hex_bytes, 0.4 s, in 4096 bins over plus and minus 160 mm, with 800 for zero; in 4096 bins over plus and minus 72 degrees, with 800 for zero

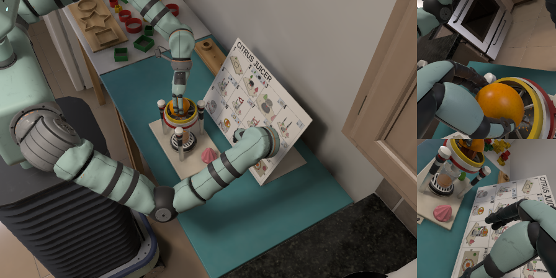R 85 965 658, 0 100 0, -21 0 98, 81, tips 12 -8 104, 18 86 105, 3 86 105. L -99 981 857, 1 100 0, 2 0 100, 49, tips 19 -10 104, 18 -72 105, 3 -71 104. Base. Camera 1999, -1 81 59, 100 1 0

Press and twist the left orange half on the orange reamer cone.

8007FC8028008008000008008008008008008008008008008017DA7F97FF80A331958800800800800800800800800800800800800
